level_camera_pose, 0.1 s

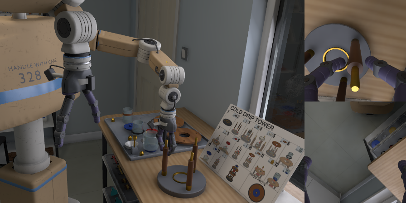R -160 290 619, 0 100 0, 38 0 92, 126, tips 0 -74 146, 0 74 147. L 79 550 1008, 0 100 0, -55 0 83, 29, tips 0 23 146, 0 -23 146. Base. Camera 687, 2 33 95, 100 -5 0
R460572405500600500538500592126t500500500i500500500 L520637502500600500445500583029t500500500i500500500 B500500500

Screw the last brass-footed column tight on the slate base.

L520638502500600500411500546024t500496500i500503500
